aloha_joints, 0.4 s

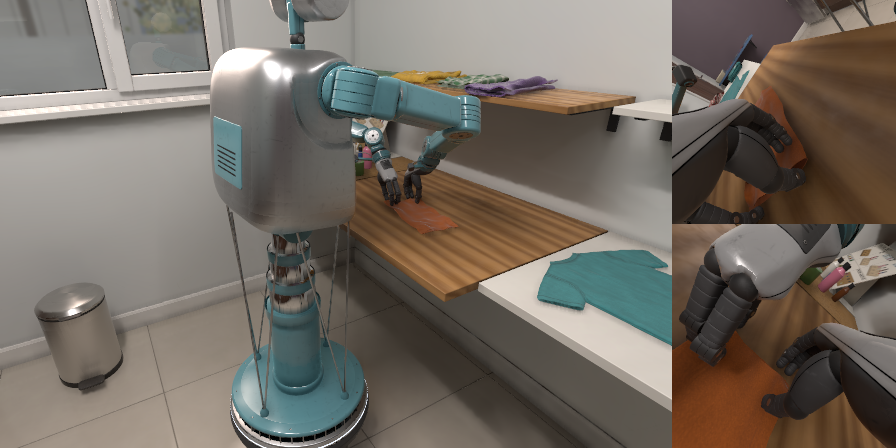R joints 83 14 -113 72 97 -27 -22, 507 10 796, 1 -4 -100, 28 96 -3, 40, tips 15 19 124, 21 74 125, 4 74 125. L joints 66 32 -89 89 99 -45 -67, 422 38 799, 9 -12 -99, 28 96 -9, 36, tips 15 -21 124, 21 -72 125, 4 -72 125. Torso joints 312. Base. Camera -500 -982 1328, 51 75 -41, 82 -57 -2
[1.143, 0.557, -1.545, 1.558, 1.720, -0.778, -1.161, 0.37, 0.015, -0.021, 0.124, 0.021, -0.072, 0.125, 0.004, -0.072, 0.125, 1.456, 0.249, -1.965, 1.262, 1.697, -0.479, -0.378, 0.42, 0.015, 0.019, 0.124, 0.021, 0.074, 0.125, 0.004, 0.074, 0.125, 0.312, 0.000, 0.000, 0.000]

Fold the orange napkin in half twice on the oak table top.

[1.140, 0.554, -1.545, 1.551, 1.720, -0.777, -1.166, 0.37, 0.015, -0.021, 0.124, 0.021, -0.072, 0.125, 0.004, -0.072, 0.125, 1.449, 0.248, -1.962, 1.255, 1.698, -0.479, -0.386, 0.42, 0.015, 0.019, 0.125, 0.021, 0.074, 0.125, 0.004, 0.074, 0.126, 0.312, 0.000, 0.000, 0.000]
